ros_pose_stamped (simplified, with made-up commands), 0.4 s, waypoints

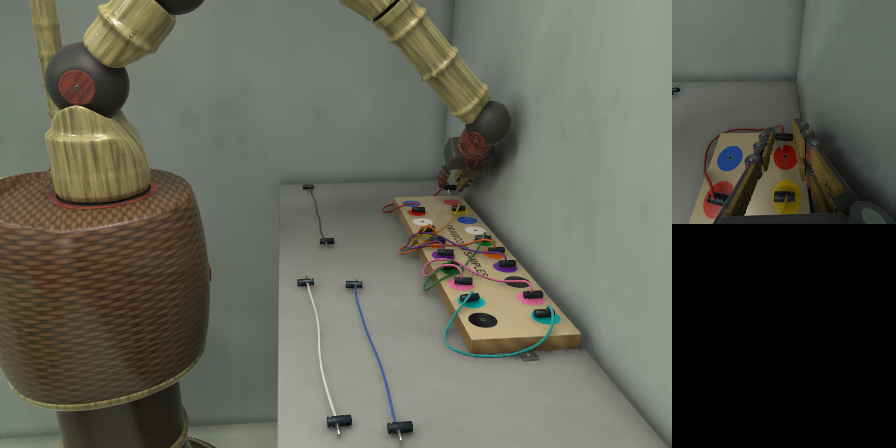R 770 11 75, 24 73 -64, 96 -29 4, 29. Base. Camera 56 -1056 475, 35 86 -37, 93 -37 0
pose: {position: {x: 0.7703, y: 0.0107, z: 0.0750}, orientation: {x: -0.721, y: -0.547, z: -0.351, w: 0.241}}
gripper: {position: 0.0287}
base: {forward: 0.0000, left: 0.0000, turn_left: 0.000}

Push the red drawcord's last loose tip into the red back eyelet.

pose: {position: {x: 0.7734, y: 0.0076, z: 0.0740}, orientation: {x: -0.723, y: -0.546, z: -0.351, w: 0.238}}
gripper: {position: 0.0266}
base: {forward: 0.0001, left: 0.0000, turn_left: 0.000}
